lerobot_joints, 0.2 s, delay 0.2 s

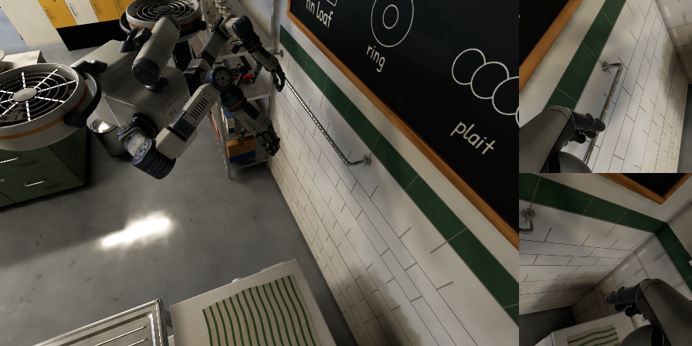R joints 117 29 -74 95 -98 101 -116, 457 -62 1498, 0 0 -100, 100 0 0, 96, tips 15 -12 123, 21 106 124, 4 106 125, -13 107 122, -28 104 102. L joints 19 106 21 126 104 -83 41, 337 274 1456, 0 0 -100, -100 0 0, 96, tips 15 12 123, 21 -106 124, 4 -106 125, -13 -107 122, -28 -104 102. Torso joints 860. Camera 695 -573 2082, -25 55 -80, 91 42 0
{"right_j1.pos": 116.8, "right_j2.pos": 28.6, "right_j3.pos": -74.4, "right_j4.pos": 94.6, "right_j5.pos": -98.3, "right_j6.pos": 101.2, "right_j7.pos": -116.1, "right_grip.pos": 100, "right_thumb_x.pos": 14.9, "right_thumb_y.pos": -12.0, "right_thumb_z.pos": 123.1, "right_index_x.pos": 21.1, "right_index_y.pos": 105.6, "right_index_z.pos": 124.3, "right_middle_x.pos": 3.9, "right_middle_y.pos": 106.3, "right_middle_z.pos": 125.3, "right_ring_x.pos": -12.6, "right_ring_y.pos": 106.7, "right_ring_z.pos": 121.6, "right_little_x.pos": -28.2, "right_little_y.pos": 104.3, "right_little_z.pos": 102.2, "left_j1.pos": 19.4, "left_j2.pos": 106.2, "left_j3.pos": 21.4, "left_j4.pos": 125.9, "left_j5.pos": 104.3, "left_j6.pos": -83.5, "left_j7.pos": 40.6, "left_grip.pos": 100, "left_thumb_x.pos": 15.0, "left_thumb_y.pos": 12.0, "left_thumb_z.pos": 123.1, "left_index_x.pos": 21.1, "left_index_y.pos": -105.6, "left_index_z.pos": 124.2, "left_middle_x.pos": 4.0, "left_middle_y.pos": -106.2, "left_middle_z.pos": 125.3, "left_ring_x.pos": -12.6, "left_ring_y.pos": -106.9, "left_ring_z.pos": 121.5, "left_little_x.pos": -28.2, "left_little_y.pos": -104.4, "left_little_z.pos": 102.2, "t1.pos": 860.4}

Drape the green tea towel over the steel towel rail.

{"right_j1.pos": 117.1, "right_j2.pos": 28.4, "right_j3.pos": -74.2, "right_j4.pos": 93.9, "right_j5.pos": -98.1, "right_j6.pos": 101.5, "right_j7.pos": -116.5, "right_grip.pos": 100, "right_thumb_x.pos": 14.9, "right_thumb_y.pos": -12.0, "right_thumb_z.pos": 123.1, "right_index_x.pos": 21.1, "right_index_y.pos": 105.6, "right_index_z.pos": 124.3, "right_middle_x.pos": 3.9, "right_middle_y.pos": 106.3, "right_middle_z.pos": 125.3, "right_ring_x.pos": -12.6, "right_ring_y.pos": 106.7, "right_ring_z.pos": 121.6, "right_little_x.pos": -28.2, "right_little_y.pos": 104.3, "right_little_z.pos": 102.2, "left_j1.pos": 19.0, "left_j2.pos": 106.9, "left_j3.pos": 21.9, "left_j4.pos": 125.3, "left_j5.pos": 105.0, "left_j6.pos": -83.3, "left_j7.pos": 40.2, "left_grip.pos": 100, "left_thumb_x.pos": 15.0, "left_thumb_y.pos": 12.0, "left_thumb_z.pos": 123.1, "left_index_x.pos": 21.1, "left_index_y.pos": -105.6, "left_index_z.pos": 124.2, "left_middle_x.pos": 4.0, "left_middle_y.pos": -106.2, "left_middle_z.pos": 125.3, "left_ring_x.pos": -12.6, "left_ring_y.pos": -106.9, "left_ring_z.pos": 121.5, "left_little_x.pos": -28.2, "left_little_y.pos": -104.4, "left_little_z.pos": 102.2, "t1.pos": 848.9}
